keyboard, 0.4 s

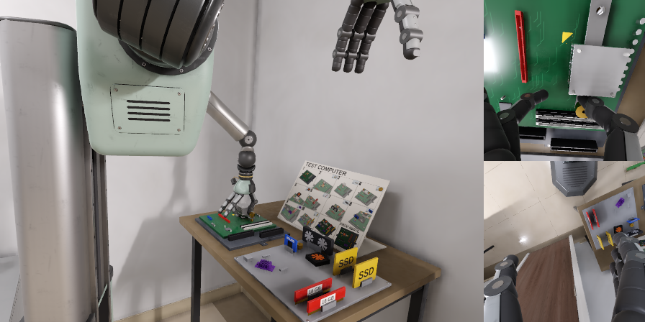R 203 -91 469, 0 100 0, -20 0 98, 126, tips 0 -75 145, 23 74 147, 0 74 147, -23 74 147. L 29 430 1166, 0 100 0, 84 0 54, 40, tips 0 28 144, 23 -103 129, 0 -30 146, -23 -102 129. Base. Camera 482, 1 18 98, 100 -5 0

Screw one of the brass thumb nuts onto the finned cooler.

R> d1 L> d6 w3 z7 thumb 0 1 0
